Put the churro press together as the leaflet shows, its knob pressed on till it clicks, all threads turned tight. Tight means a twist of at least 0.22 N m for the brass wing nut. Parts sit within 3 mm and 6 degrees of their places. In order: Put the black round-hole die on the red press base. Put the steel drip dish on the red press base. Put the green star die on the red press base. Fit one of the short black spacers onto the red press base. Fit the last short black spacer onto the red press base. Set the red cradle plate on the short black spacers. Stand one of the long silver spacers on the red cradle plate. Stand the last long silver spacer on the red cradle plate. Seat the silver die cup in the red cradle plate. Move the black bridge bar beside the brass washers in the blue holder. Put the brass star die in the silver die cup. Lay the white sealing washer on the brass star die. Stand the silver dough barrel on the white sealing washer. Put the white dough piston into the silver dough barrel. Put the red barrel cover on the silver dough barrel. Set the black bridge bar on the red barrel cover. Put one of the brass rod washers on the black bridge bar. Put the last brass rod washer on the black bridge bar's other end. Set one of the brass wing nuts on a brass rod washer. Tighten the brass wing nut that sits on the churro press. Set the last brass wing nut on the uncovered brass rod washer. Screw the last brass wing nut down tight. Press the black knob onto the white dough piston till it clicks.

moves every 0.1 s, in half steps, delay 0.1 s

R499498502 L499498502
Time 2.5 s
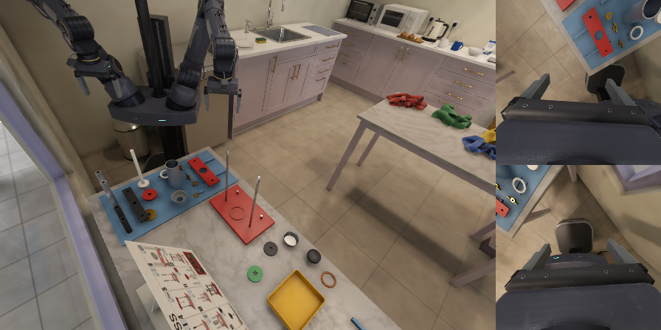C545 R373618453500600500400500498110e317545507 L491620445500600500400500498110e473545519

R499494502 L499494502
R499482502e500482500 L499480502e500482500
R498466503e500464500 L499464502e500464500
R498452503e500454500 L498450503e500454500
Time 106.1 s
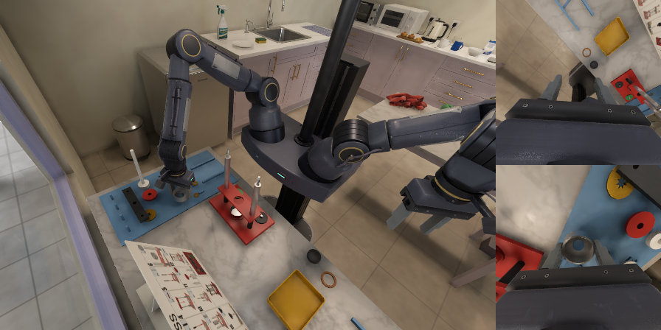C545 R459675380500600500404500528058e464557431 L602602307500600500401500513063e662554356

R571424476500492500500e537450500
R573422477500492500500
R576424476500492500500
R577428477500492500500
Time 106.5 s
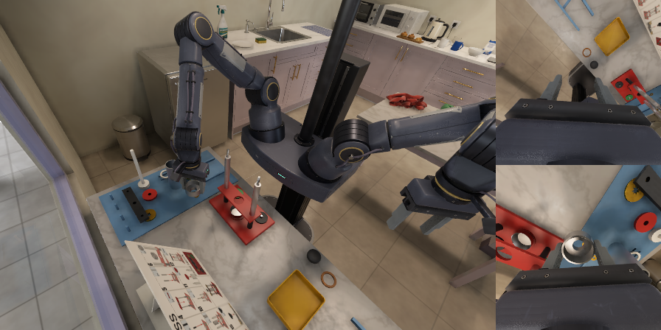C545 R474659374500600500403500523058e473546431 L602602307500600500401500513063e662554356

R581436474501492498500
R585442472501492498500
R584458474500492500500
R580470476500492500500
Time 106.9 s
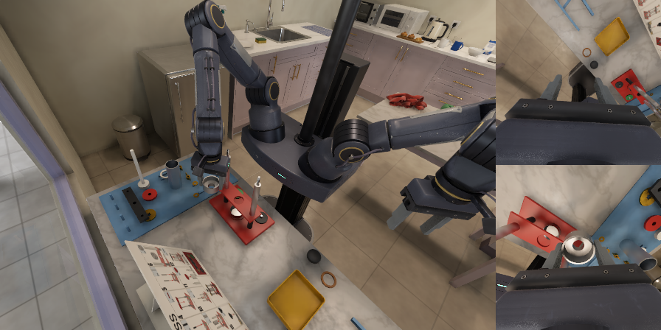C545 R492647368500600500401500517058e481540429 L602602307500600500401500513063e662554356

R560484483500494500500
R538494489498496499500
R518498496
hold
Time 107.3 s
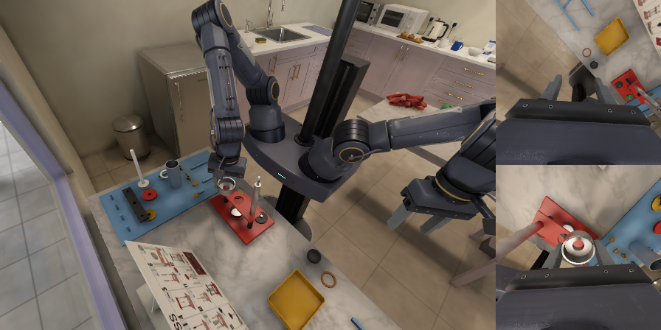C545 R501645365500600500401500514058e484539425 L602602307500600500401500513063e662554356

hold
R499500502
R501500503
R506506506
R512514507
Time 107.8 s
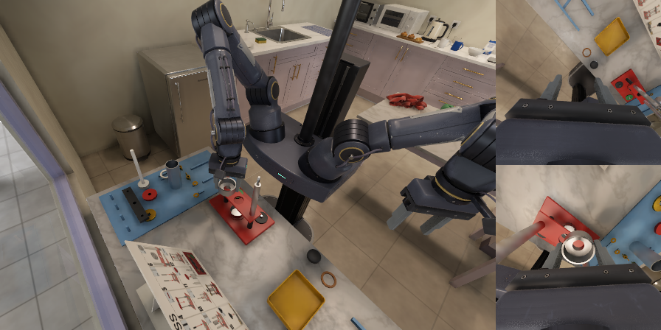C545 R501646365500600500401500514058e484539425 L602602307500600500401500513063e662554356

R524528511
R534538512
R538544514
R535544515e507516467
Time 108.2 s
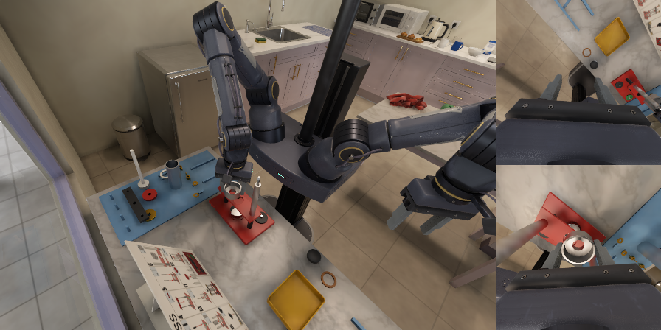C545 R508654367500600500401500514058e486541419 L602602307500600500401500513063e662554356

R527538513
R517530510
R509520505
R502512501
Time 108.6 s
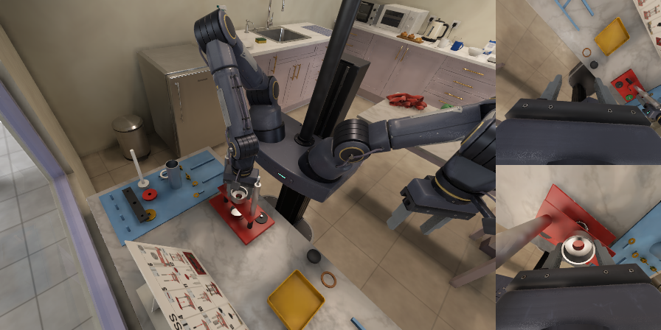C545 R512661368500600500401500514058e487543415 L602602307500600500401500513063e662554356

R501508503
R501506503
hold
R499500502
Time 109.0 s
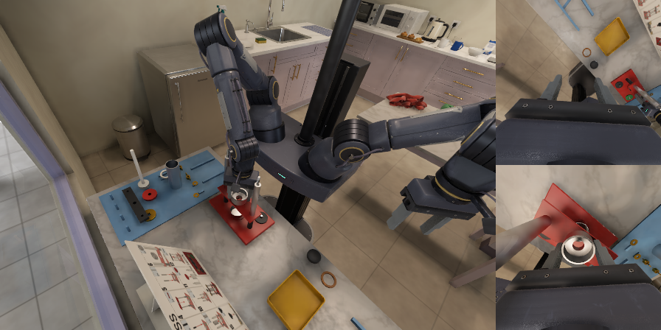C545 R512662368500600500401500513058e488544413 L602602307500600500401500513063e662554356

hold
hold
R501504503
R501508503500500500513
R499506502
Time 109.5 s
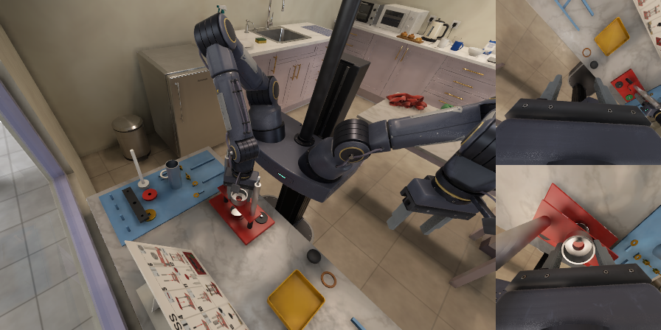C545 R512664368500600500401500514058e488545413 L602602307500600500401500513063e662554356

R499502502
hold
hold
hold
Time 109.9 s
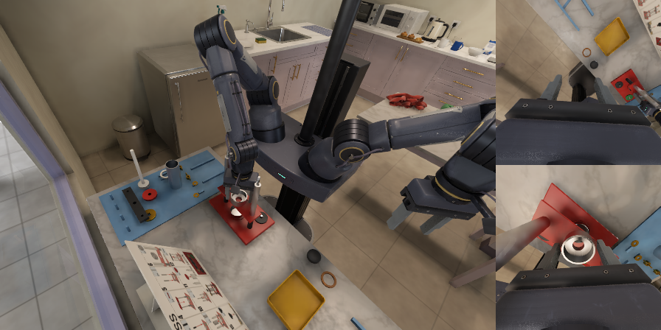C545 R512664368500600500401500514071e488545412 L602602307500600500401500513063e662554356

R501496503
R501486503
R501474503500500500474
R500466504
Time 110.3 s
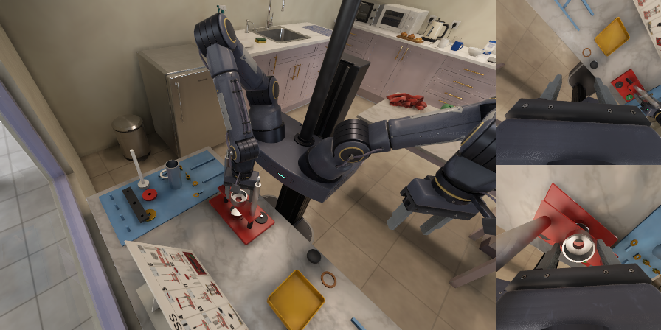C545 R512661368500600500401500514071e488544414 L602602307500600500401500513063e662554356

R496462503
R487466502
R471466502
R452456503
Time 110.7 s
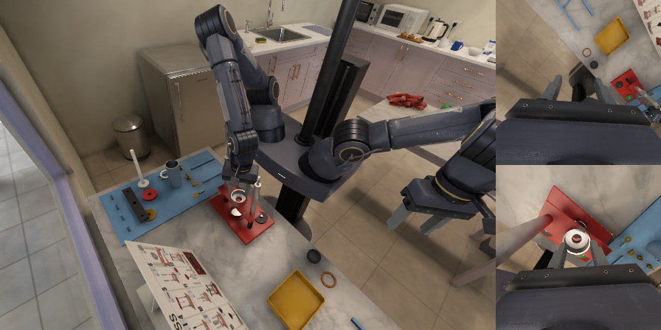C545 R509654368500600500401500513045e486540420 L602602307500600500401500513063e662554356

R441444503
R442450504
R450464504500498500500
R451492502500492500500
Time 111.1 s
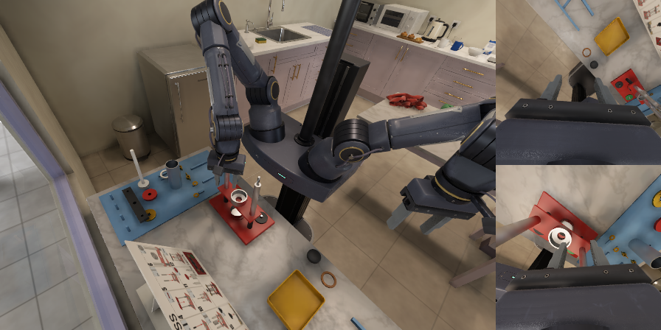C545 R497644369500600500401500513045e483538429 L602602307500600500401500513063e662554356

R442514502500486500500
R425532503500480500500
R410540504500476500500
R403544505499474502500
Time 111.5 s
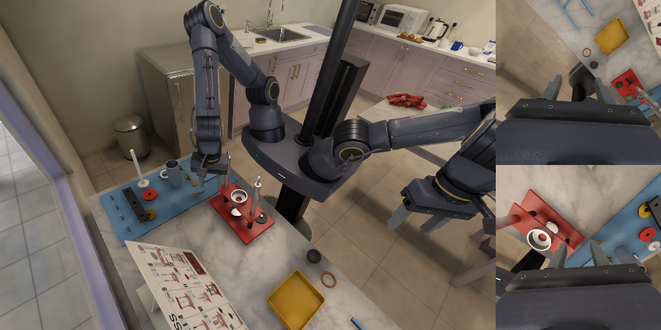C545 R482650369501600500400501499045e475543431 L602602307500600500401500513063e662554356

R403544505499474502500e451550509
R401544504499472502500
R402542502500472500500
R402542502500472500500
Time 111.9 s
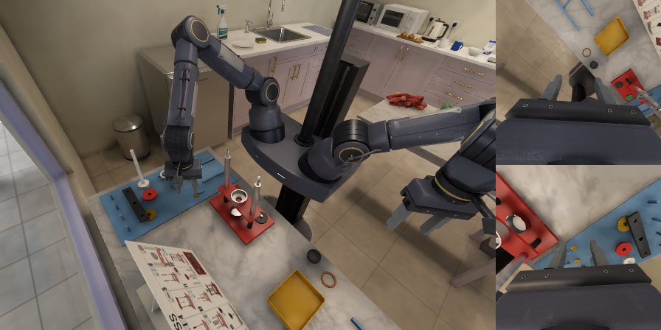C545 R461659369500600500402501479045e465554432 L602602307500600500401500513063e662555356

R400544503499472502500
R401544504499474502500
R404542503499474502500
R401544504499472502500
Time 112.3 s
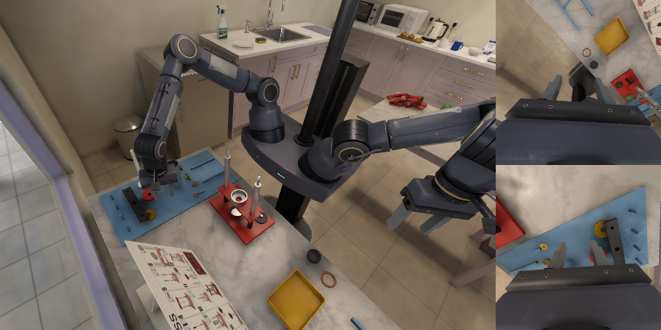C545 R439669370500600500408500460045e457567433 L602602307500600500401500513063e662555356

R402542502500472500500
R407540502500474500500
R418536502499478502500
R443526503499484502500
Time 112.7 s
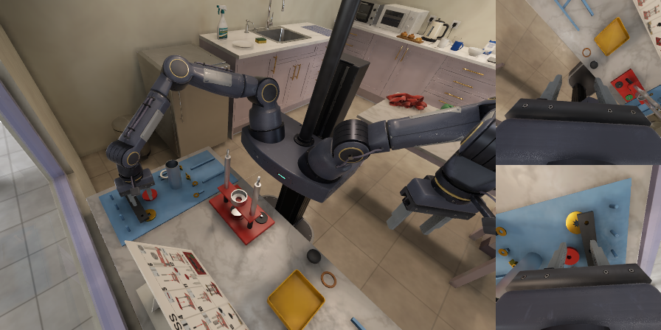C545 R419678370501600501418501443045e453583431 L602602307500600500401500513063e662555356

R465514501499490502500
R484504500
R496500503499498502500
hold
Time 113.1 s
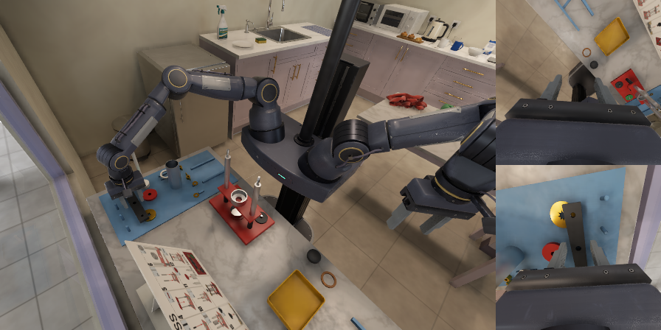C545 R415680370500600500420500439045e452587430 L602602307500600500401500513063e662555356

hold
R505508498496496495500
R508518498494492490500
R507530499496494491500
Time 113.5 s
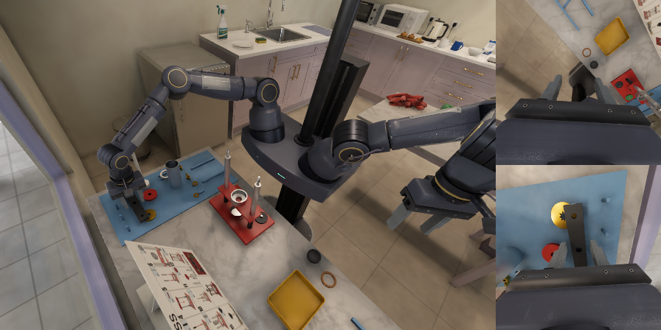C545 R415682370503600498422501437045e452589430 L602602307500600500401500513063e662555356

R504534500
R503528502498500499500
R501518503
hold
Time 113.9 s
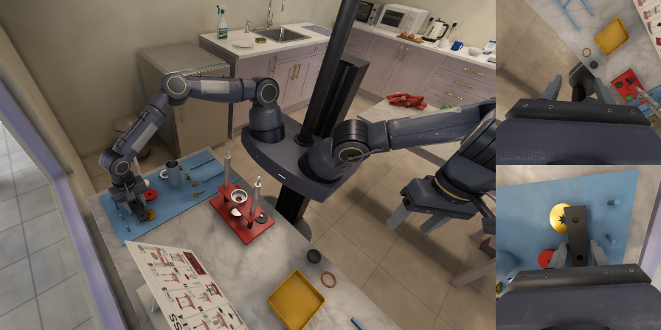C545 R416688370505600497423502436045e451594430 L602602307500600500401500513063e662555356

hold
R502498501500500500482
hold
hold
hold
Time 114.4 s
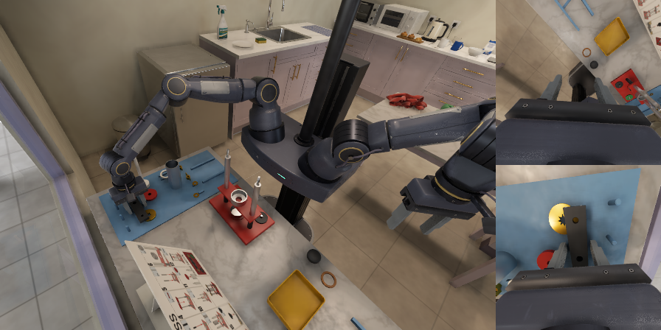C545 R416688370505600497423502436036e451594430 L602602307500600500401500513063e662555356

hold
hold
R501496503
R501486503
R502470501
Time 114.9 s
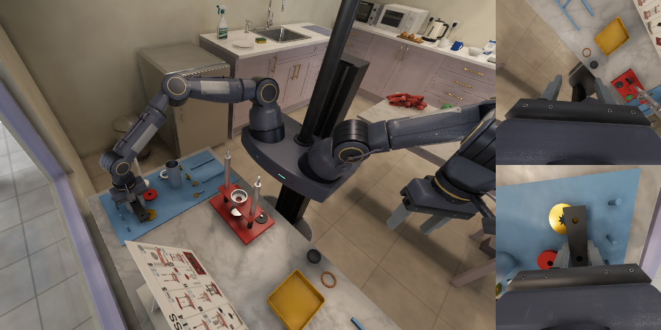C545 R416688370505600497423502436033e451593430 L602602307500600500401500513063e662555356

R509450500
R521434500e502452517
R533416498e506436517
R544408500502500501500e513428519
